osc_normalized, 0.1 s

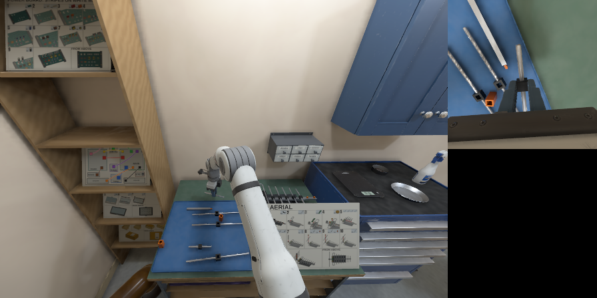R 672 196 911, 0 1 -100, 95 -32 0, 17. Base. Camera 14 148 1619, 86 -2 -51, -2 -100 0

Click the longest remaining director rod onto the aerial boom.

[0.001, -0.172, 0.008, 0.002, -0.003, -0.090, 1.00, 0.000, 0.000, 0.000]
